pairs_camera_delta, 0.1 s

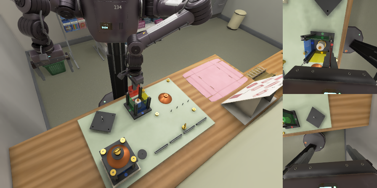R -376 -94 657, -6 63 78, -86 36 -35, 110. L -42 -38 861, -5 62 78, -55 -67 49, 2. Base. Camera 818, 6 -62 -78

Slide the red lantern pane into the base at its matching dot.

R: position x=+0 y=+0 z=+0 | L: position x=-2 y=+20 z=+26 rotation rx=-0.2 ry=-0.1 rz=+0.0 grip=-2 | base forward=+0 left=+0 turn_left=+0.0
